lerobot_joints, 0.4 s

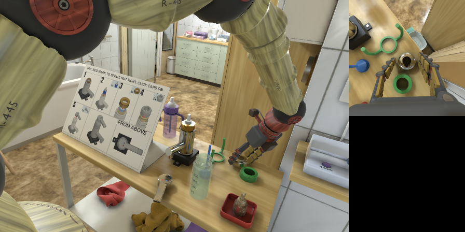R joints -1 38 30 66 36 46 75, 742 134 31, 7 43 -90, 99 -16 0, 71. Torso joints 253. Camera 141 -274 503, 52 74 -43, 84 -54 8
{"j1.pos": -1.1, "j2.pos": 38.2, "j3.pos": 30.1, "j4.pos": 66.1, "j5.pos": 36.2, "j6.pos": 46.4, "j7.pos": 74.6, "grip.pos": 54, "t1.pos": 253.3}

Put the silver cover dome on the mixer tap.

{"j1.pos": -1.2, "j2.pos": 38.1, "j3.pos": 30.0, "j4.pos": 66.1, "j5.pos": 36.2, "j6.pos": 46.5, "j7.pos": 74.7, "grip.pos": 33, "t1.pos": 253.3}
